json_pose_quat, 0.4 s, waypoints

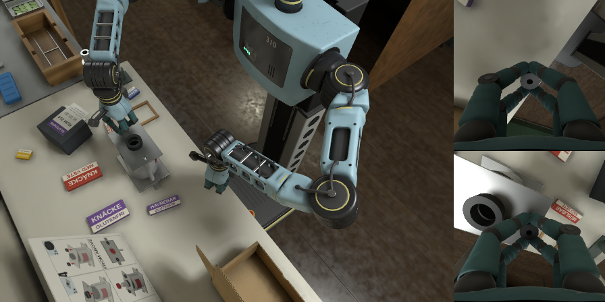R 506 -146 1011, 0 0 -100, 41 -91 0, 0, tips 19 -5 131, 19 6 131, -19 7 131, -19 -7 130. L 354 139 916, 0 0 -100, -88 -48 0, 0, tips 19 5 131, 19 -7 131, -19 -5 131, -19 8 131. Base. Camera 611 480 1839, -32 -39 -86, -81 59 3
{"right": {"position": [0.506, -0.146, 1.011], "rotation": [0.001, -0.977, -0.212, 0.000], "gripper": 0.000, "thumb": [0.019, -0.005, 0.131], "index": [0.019, 0.006, 0.131], "middle": [-0.019, 0.007, 0.131], "ring": [-0.019, -0.007, 0.130]}, "left": {"position": [0.354, 0.139, 0.916], "rotation": [0.000, 0.861, -0.509, 0.000], "gripper": 0.000, "thumb": [0.019, 0.005, 0.131], "index": [0.019, -0.007, 0.131], "middle": [-0.019, -0.005, 0.131], "ring": [-0.019, 0.008, 0.131]}, "base": [0.000, 0.000, 0.000]}

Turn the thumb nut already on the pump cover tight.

{"right": {"position": [0.506, -0.146, 1.012], "rotation": [0.001, -0.951, 0.310, 0.002], "thumb": [0.019, 0.001, 0.128], "index": [0.019, -0.002, 0.127], "middle": [-0.019, 0.000, 0.128], "ring": [-0.019, -0.001, 0.127]}, "left": {"rotation": [0.002, 0.862, -0.506, -0.002], "thumb": [0.019, 0.001, 0.130], "index": [0.019, 0.000, 0.129], "middle": [-0.019, 0.000, 0.129], "ring": [-0.019, 0.003, 0.129]}}
